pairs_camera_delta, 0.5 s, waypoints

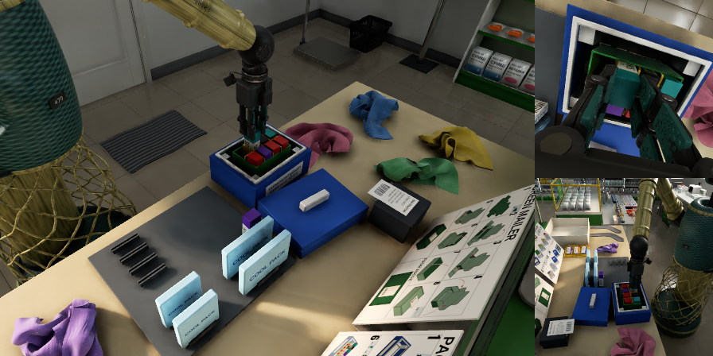R -40 -137 974, -6 72 69, 68 -48 56, 27. Base. Camera 756, 6 -72 -69

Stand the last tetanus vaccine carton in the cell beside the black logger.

position x=-2 y=+22 z=+22 rotation rx=+0.0 ry=+0.1 rz=-0.1 grip=-6 | base forward=+0 left=+0 turn_left=+0.0
